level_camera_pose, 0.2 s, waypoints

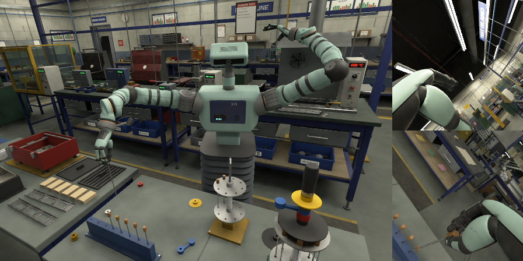R -352 412 722, 0 100 0, -26 0 -96, 6, tips 13 29 104, 20 46 106, 5 49 105. L 398 21 1313, -69 50 52, 38 87 -33, 81, tips 13 10 103, 18 -89 104, 3 -90 105. Base. Camera 812, -2 39 92, 100 4 0
R412603430500600500474500404006t500500500i500500500m500500500 L600505578431550552538587467081t500500500i500500500m500500500 B500500500

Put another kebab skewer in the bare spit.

R425602432500600500471500404000t500504499i500498499m500497499
